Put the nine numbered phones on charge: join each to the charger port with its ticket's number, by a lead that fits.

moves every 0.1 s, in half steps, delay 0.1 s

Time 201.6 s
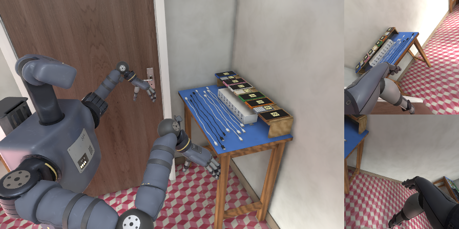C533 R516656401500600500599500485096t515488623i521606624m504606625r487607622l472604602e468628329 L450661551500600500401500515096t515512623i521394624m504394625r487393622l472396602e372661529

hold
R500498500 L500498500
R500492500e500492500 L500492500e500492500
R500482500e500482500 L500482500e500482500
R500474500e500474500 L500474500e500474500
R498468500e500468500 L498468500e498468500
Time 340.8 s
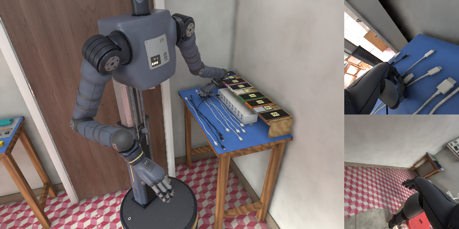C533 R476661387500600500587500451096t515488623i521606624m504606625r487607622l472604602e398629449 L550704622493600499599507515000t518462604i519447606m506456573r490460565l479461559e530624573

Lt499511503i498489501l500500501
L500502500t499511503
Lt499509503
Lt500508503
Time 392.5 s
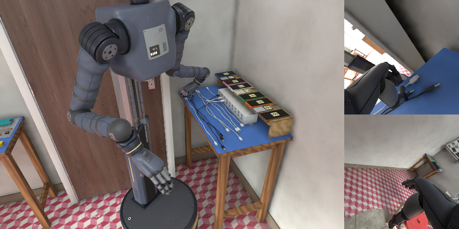C533 R476651387500600500587500451096t515488623i521606624m504606625r487607622l472604602e398619449 L518697614494600499599507512008t518469607i518437608m506457574r490460566l479461560e494620566

L489522530500482500500
L491528531500482500500
L493528521500486498500
L498524510
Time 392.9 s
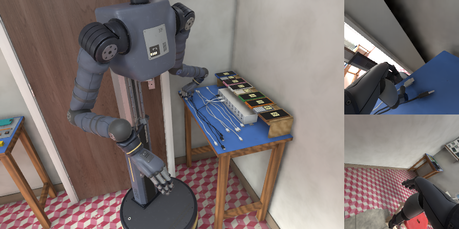C533 R476651387500600500587500451096t515488623i521606624m504606625r487607622l472604602e398619449 L516701619494600499597507522008t518469607i518437608m506457574r490460566l479461560e500619570

L499518504
L500510500
hold
hold
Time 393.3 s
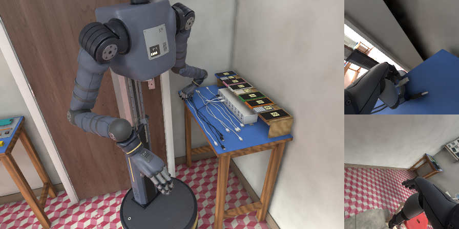C533 R476651387500600500587500451096t515488623i521606624m504606625r487607622l472604602e398619449 L516704620495600499597506524007t518469606i518437608m506457574r490460566l479461560e502619571

Lt500501500
Lt500498500i501504500
L498502500t500497501i501505500
Li500505500
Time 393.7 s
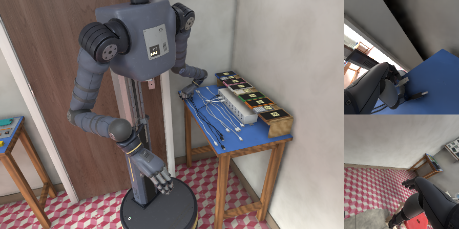C533 R476651387500600500587500451096t515488623i521606624m504606625r487607622l472604602e398619450 L516704620495600499597505524006t517468606i518439608m506457574r490460566l479461560e502619571

Lt500497500
Lt500499499i500503498r500500499l500500499
Lt501495498i501506497m500500497r500500497l500500498
Lt501492497i502508496l501500497
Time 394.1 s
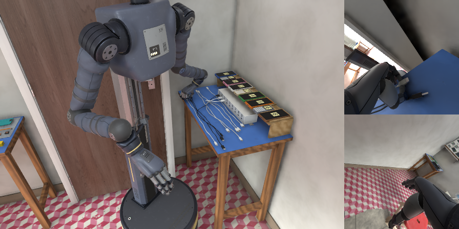C533 R476651387500600500587500451096t515488623i521606624m504606625r487607622l472604602e398619450 L516704620495600499597505524004t517467606i518441608m506457574r490460566l479461559e502619571

Lm500500497r500500497
Li501508496m500500497r500500497l501499497
Lm500500497r500500497
Lm500500497r500500497l500500498
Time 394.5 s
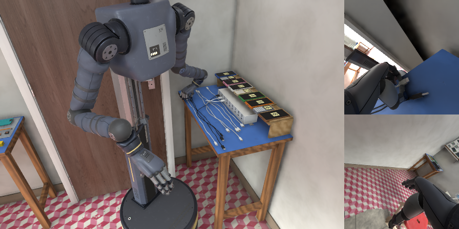C533 R476651387500600500587500451096t515488623i521606624m504606625r487607622l472604602e398619450 L516704620495600499597506524002t517466606i518441608m506456570r490460562l479460556e502619571

Lm500500497r500500497l500500498
hold
Lm500500497r500499498l500499498
L498498500t501490496i502510495
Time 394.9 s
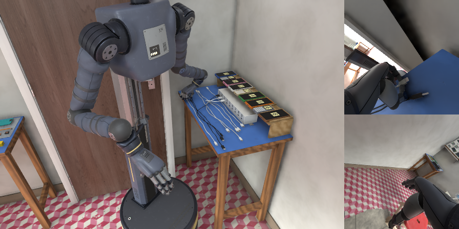C533 R476651387500600500587500451096t515488623i521606624m504606625r487607622l472604602e398619449 L516704620495600499597506524002t517466606i518441608m506456566r490460559l479460553e502619571

L500486500t502485492i503515491m500499498
L502470498500502502500t502484491i503516490m500499498r500499499l500499499
L506450499502516502500i503516490e460496497
L513438497502530500500l500499499
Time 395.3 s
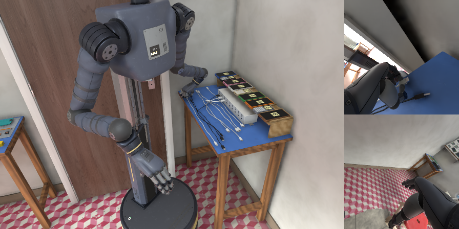C533 R477651387500600500587500451096t515488623i521606624m504606625r487607622l472604602e398619449 L517698620494600500598506520002t518465605i520442608m506455563r490459557l478459552e498619571

L518434494502536500500r499499499
L526436493504536501500
L541446491504538501500
L556460488504538501500
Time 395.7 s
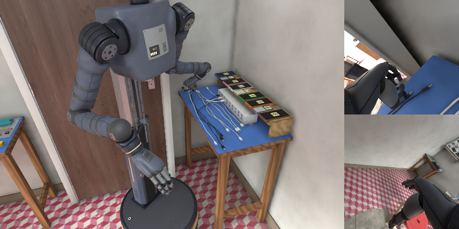C533 R476651387500600500587500451096t515488623i521606624m504606625r487607622l472604602e398619449 L521686619494600504600506497002t518465605i519441608m506455563r490458556l478458551e490618570

L564476488504538501500
L569486486504538501500
L571492485502538500500
L571498485502538500500e528496514
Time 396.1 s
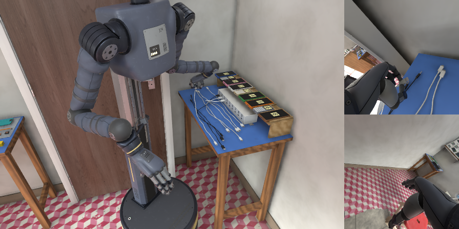C533 R476651387500600500587500451096t515488623i521606624m504606625r487607622l472604602e398619449 L537681616495600508594508466002t518465605i519441608m506455563r490458556l478458551e492617571

L571500483504538501500e528496514
L568500478504538501500e526498510
L566500470504538501500e523502505
L561500464504536501500e520502502
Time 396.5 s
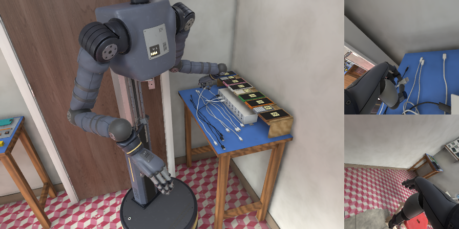C533 R476651387500600500587500451096t515488623i521606624m504606625r487607622l472604602e398619450 L550681612496599512583510444002t518465605i519441608m506455563r490458556l478458551e497617573

L555500457502536498500e514502501
L550500450502538498500
L542502442504538501500
L534506438504538501500
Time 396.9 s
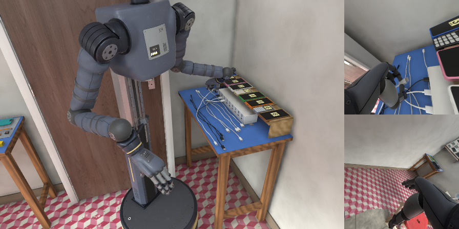C533 R476651387500600500587500451096t515488623i521606624m504606625r487607622l472604602e398619450 L562681601500599515562512422002t518465605i519441608m506455563r490458556l478458551e500617573

L528516437502538500500
L525528442502538500500
L520544455504536501500e505502497
L515554470504534501500e506500499
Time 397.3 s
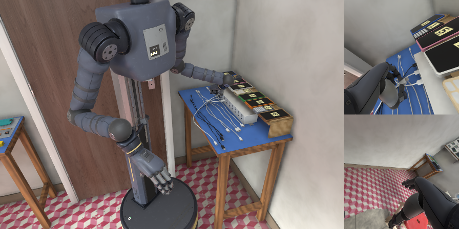C533 R476651387500600500587500451096t515488623i521606624m504606625r487607622l472604602e398619450 L568687589504598517538515409002t518465605i519441608m506455563r490458556l478458551e501618571

L512556482502528500500e507502497
L511548488500520500500
L511532494
L513518499
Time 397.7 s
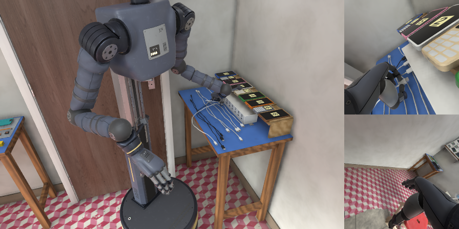C533 R476651387500600500587500451096t515488623i521606624m504606625r487607622l472604602e398619450 L571697587506598518524516404002t518465605i519441608m506455563r490458556l478458551e503619570

L510508502
L506504501
hold
hold
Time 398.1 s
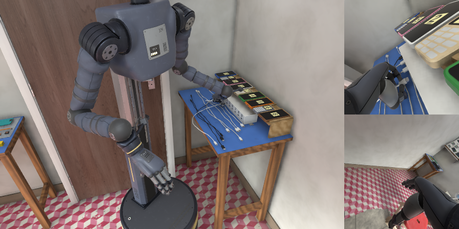C533 R476651387500600500587500451096t515488623i521606624m504606625r487607622l472604602e398619449 L572698587506598518524516404002t518465605i519441608m506455563r490458556l478458551e505620569

L500500500502500500500
L508500502505500507500
L516498503508500512500
L518498504506500511500
L514500503503500507500
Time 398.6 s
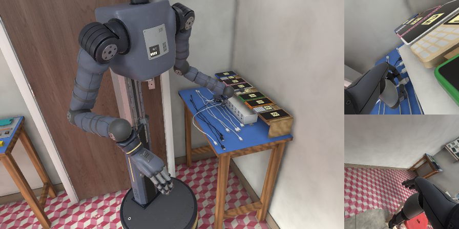C533 R476651387500600500587500451096t515488623i521606624m504606625r487607622l472604602e398619450 L574698587501598521523521405002t518465605i519441608m506455563r490458556l478458551e510620568

L510500502
L508500502
L508500502500498500500t501486493i503517489r500499499
L508500502500494500500
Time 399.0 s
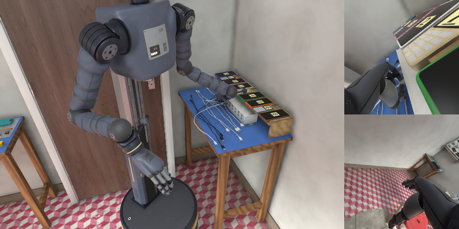C533 R476651387500600500587500451096t515488623i521606624m504606625r487607622l472604602e398619449 L576698588499598522522521405001t518465605i519441608m506455563r490458556l478458551e512621567

L508500502500492500500
L508500502500492500500
L510498502500492500500
L510498502500492500500
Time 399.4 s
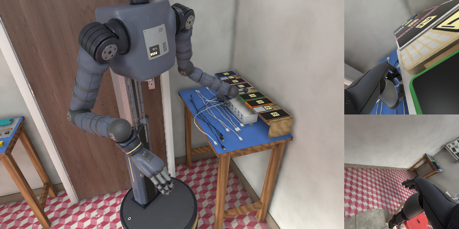C533 R476651387500600500587500451096t515488623i521606624m504606625r487607622l472604602e398619449 L577698588497598522527522406001t516464605i519441609m506455563r490457556l478458551e514621566

L510500502
hold
hold
L510498502495496497500
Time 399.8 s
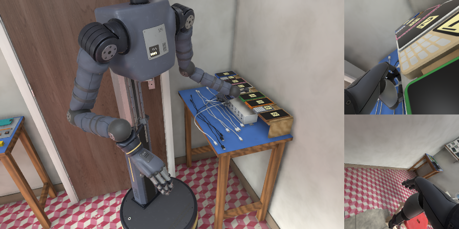C533 R476651387500600500587500451096t515488623i521606624m504606625r487607622l472604602e398619449 L577698588496598522530522407001t515464605i519441609m506455563r490457556l478458551e515621565

L510498502489494495500
L510500502486496497500
L508500502488496497500
L508500500502496500500
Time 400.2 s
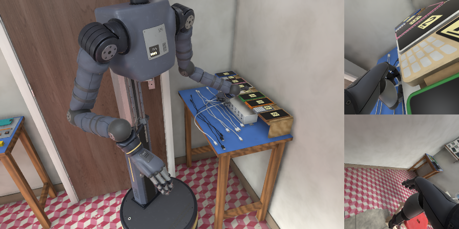C533 R476651387500600500587500451096t515488623i521606624m504606625r487607622l472604602e398619449 L577698588497599515533515407001t514464605i519441609m506455563r490457556l478458551e514621566

L510500500518496504500
L510500500525496506500
L510500500525496506500
L510498500510496502500
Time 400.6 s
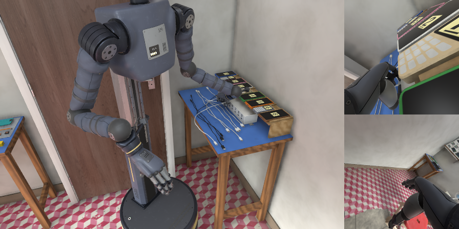C533 R476651387500600500587500451096t515488623i521606624m504606625r487607622l472604602e398619450 L577698588495597524536524410001t514464605i519441609m506455563r490457556l478458551e518622563

L510498502493496496500
L509500504487498495500
L510500502488500497500t506486494i503517488
hold
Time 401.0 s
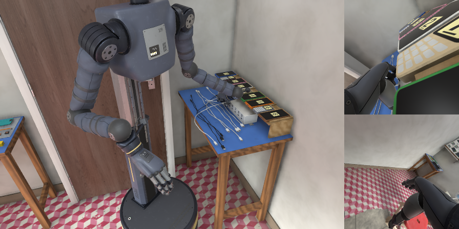C533 R476651387500600500587500451096t515488623i521606624m504606625r487607622l472604602e398619449 L578698588494597524538524411001t514464605i519441609m506455563r490457556l478458551e519622562

hold
L506500501t505490495i502513491
L502500500t502496499i501505498
L502500500t499501500i499499500
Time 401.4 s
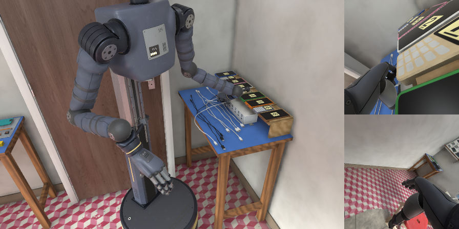C533 R476651387500600500587500451096t515488623i521606624m504606625r487607622l472604602e398619449 L577698588494597522538522410001t515464605i520441609m506455563r490457556l478458551e518622563

L500500500498500498500t499502500i498498500
L488502497497504493500t499504501i499497500
L477504495494510489500t500505501i499496499e454494523
L478504497491516484500t500503500
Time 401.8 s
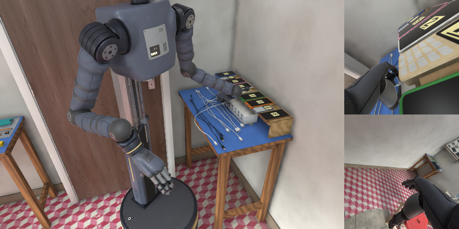C533 R477651387500600500587500451096t515488623i521606624m504606625r487607622l472604602e398619450 L577698588497598521538520410005t514467605i519439609m506455563r490457556l478458551e516622564

L484502498490518479500t501500499i500497499m500500501r500500501l500500501
L490502500491518477500t502500500i500499500m500501505r500502504l501502503
L494500501490518479500t503500501m500502507r500501503l500501503
L496500499492512488500i499501500m500501507r500502506l501502505
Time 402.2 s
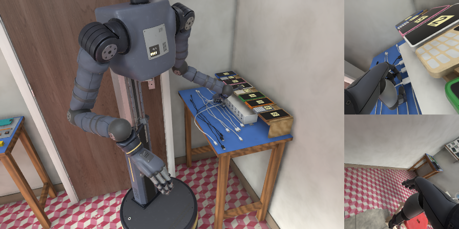C533 R476651387500600500587500451096t515488623i521606624m504606625r487607622l472604602e398619450 L574699587513598514528510405009t514469605i518435608m506456565r490458557l478459552e504620569

L498500500497504495500t502501500m500500506l500501503
Lr500500504
Lr500500502l500500502
Lt500496501i500505500m500500502r500500503l501500503
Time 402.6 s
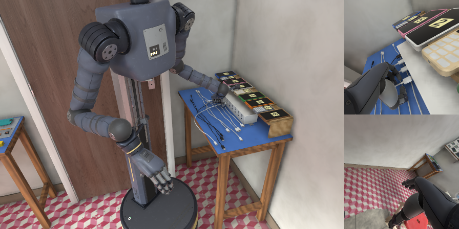C533 R476651387500600500587500451096t515488623i521606624m504606625r487607622l472604602e398619450 L574699587519598510524505403009t517470606i517436608m507457573r490459564l478461557e499618571

Li501505500
Lt500496500i501506499
L502500500i501506500
Lt500498500
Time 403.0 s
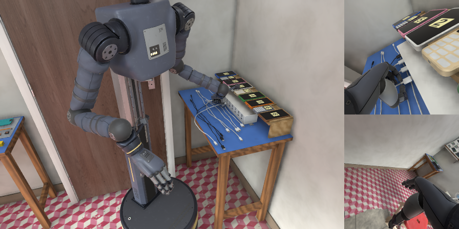C533 R476651387500600500587500451096t515488623i521606624m504606625r487607622l472604602e398619450 L574699587519598510524505403001t517466606i519442608m507457575r490460566l479461559e500618571

Lt500498500i500505500
Lt500497500i500505499
Lt500497500i500505499
Lt500497500i501505499
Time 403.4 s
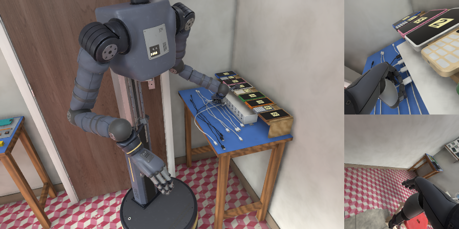C533 R476651387500600500587500451096t515488623i521606624m504606625r487607622l472604602e398619450 L574699587519598510524505403000t517463607i519447608m507457575r490460566l479461559e500618571

Lt500496500i501505499
Lt500495499i501505498
Lt500495499
Lt500494496i501507495m500500499
Lt502486491i503514490m500500497r500500497l500500498
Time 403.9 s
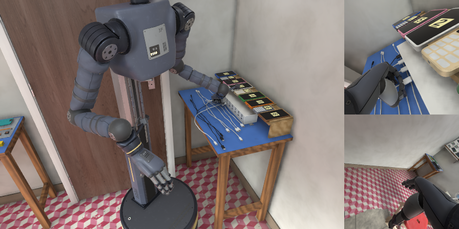C533 R476651387500600500587500451096t515488623i521606624m504606625r487607622l472604602e398619450 L574699587519598510524505403000t518461607i519449609m507457574r490460566l479461559e500618571

Lt502484489i504516487
Li504515488m500500497r500500497l501500497
Lm500500497r500500497
Li503514490m500500497l501499498
